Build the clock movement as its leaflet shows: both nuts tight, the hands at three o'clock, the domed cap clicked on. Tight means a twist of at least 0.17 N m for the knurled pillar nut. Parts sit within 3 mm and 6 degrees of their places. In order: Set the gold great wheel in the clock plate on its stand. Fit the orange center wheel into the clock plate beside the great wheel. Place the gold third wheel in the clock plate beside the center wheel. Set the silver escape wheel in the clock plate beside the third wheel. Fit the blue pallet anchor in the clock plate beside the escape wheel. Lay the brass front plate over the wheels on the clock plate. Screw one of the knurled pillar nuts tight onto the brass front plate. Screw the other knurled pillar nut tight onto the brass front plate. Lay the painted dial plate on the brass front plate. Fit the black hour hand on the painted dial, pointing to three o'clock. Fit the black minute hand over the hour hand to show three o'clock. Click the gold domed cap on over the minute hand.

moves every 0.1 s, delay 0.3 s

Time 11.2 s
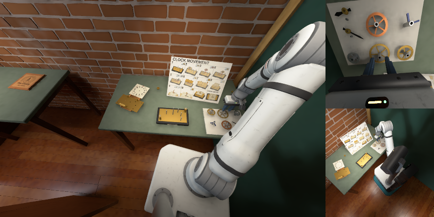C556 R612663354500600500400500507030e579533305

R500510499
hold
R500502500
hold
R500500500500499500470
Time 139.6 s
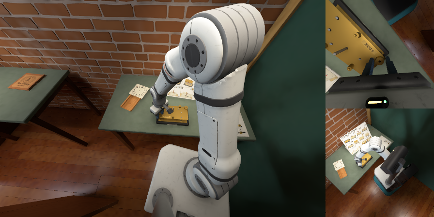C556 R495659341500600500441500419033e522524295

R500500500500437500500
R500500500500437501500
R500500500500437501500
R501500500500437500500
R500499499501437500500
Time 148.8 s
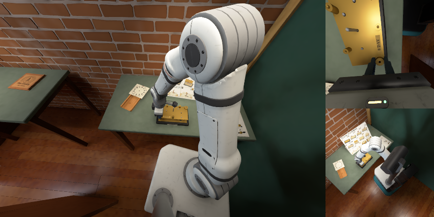C556 R495660341500600500479500402024e522525295

R499500501500560500500
R499500501500560500500
R499500501500560500500
R499500501500560500500
R499500501500560500500
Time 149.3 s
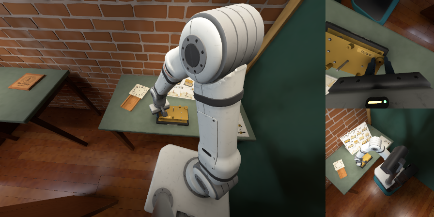C556 R495660341500600500406500467024e522525296

R499500501500558500500
R500500501500549500500
R500500501500540500500
R500500501500535500500
R500500501500533500500
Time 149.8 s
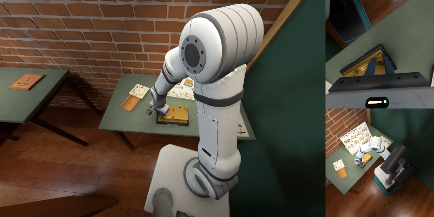C556 R495660341499600500421500561024e522525296

R500500501500533500500
R499500500500533500500
R499500500500533500500
R499500500500530500500
R500500500500520500500
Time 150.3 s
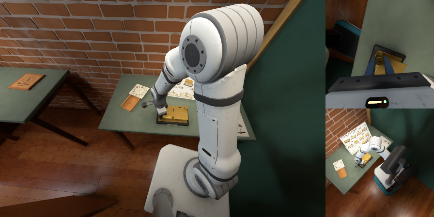C556 R495660341499600500469500595023e522525296

hold
hold
R500500500
hold
hold
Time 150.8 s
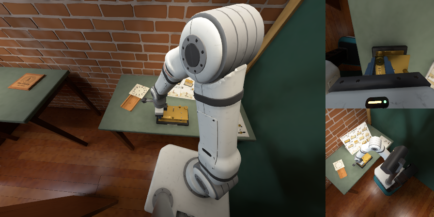C556 R495660341499600500503500600023e522525296

R500500500500508500500
R500500500500515499500
R500500500500519499500
R500500500500518500500
R500500500500512500500
R500500500500505500500
R500500500
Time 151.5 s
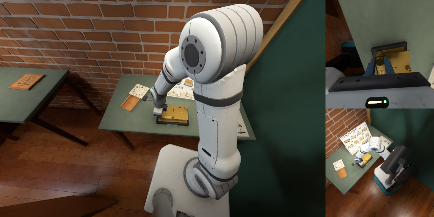C556 R495660341500600500521500598024e522525296

hold
hold
R500500500500510500500
R500500500500519500500
R500500500500525500500
R500500500500523500500
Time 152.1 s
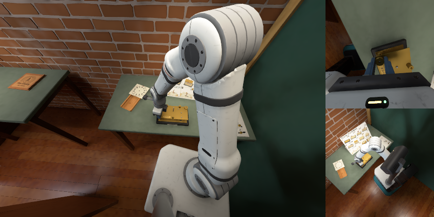C556 R495660341500600500532500595024e522525296

R500500500500515500500
R500500500500507500500
hold
hold
R501500500500501500515
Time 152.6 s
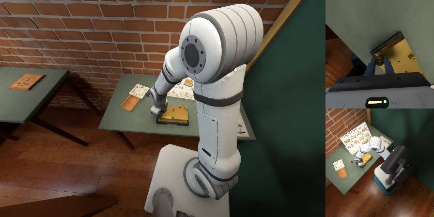C556 R495660341499600500558500581024e522525296

R501499500500501500512
R501495499
R500490500
R499480500500501501500
R497474501499502503530
R489477502496509508500
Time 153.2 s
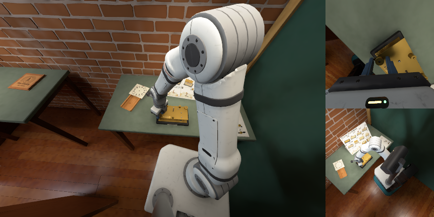C557 R495659341499600500559500581035e522524295

R480486504492516513500
R473497510490521518500
R471503515491523520500
R471506520491524521500
R472505524491524521500
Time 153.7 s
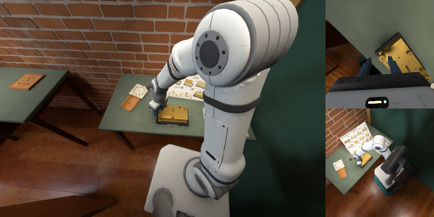C556 R491650342489599496568511573052e526521291

R473503530492524521500
R475500534493524521500
R476498538494523522500
R479497543495523523500
R482496547496523524500
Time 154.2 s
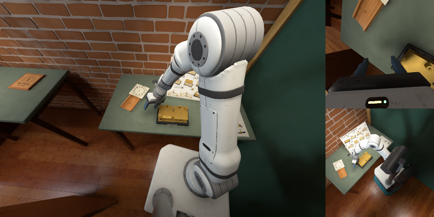C556 R477651352453588492580546537065e526527303

R486495551496523524500
R491497554498523525500
R495501558500522525500
R500509557502521523500
R502517553503519520500
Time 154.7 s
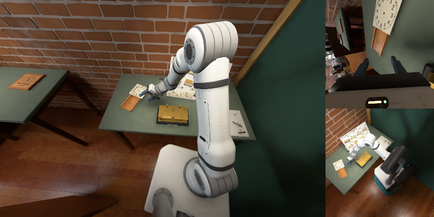C556 R467650374423563510563577502065e527537317

R501525539502514514500
R498528525502509508500
R496523511
R496515504
R498507500
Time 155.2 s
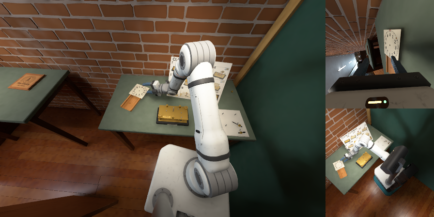C557 R466655400413532538530595487065e527555334

hold
hold
hold
hold
R500501500
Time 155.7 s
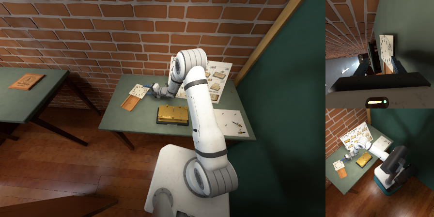C556 R465662403414529541527596487065e526562339

R499502501
R499504501
R499505501
R499505500
R499504500
R499504500
R499505500
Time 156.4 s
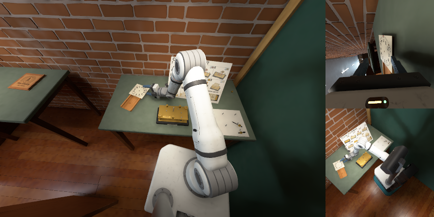C556 R464663404414529541527596488065e525563339

R499505500
R499505500
R498503501
R496502502
R495501503
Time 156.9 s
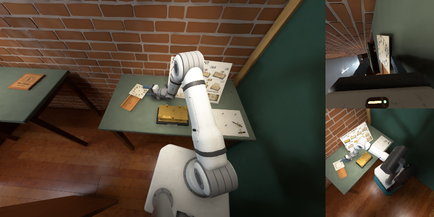C556 R464666404414530541527596488065e525565340

R495500502
R495499502500500501500
R494500502
R494500502
R495500502
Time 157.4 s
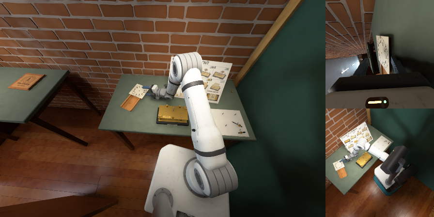C556 R462667405414530541527596488065e523566341

R496499502
hold
hold
hold
R500500500500500500460
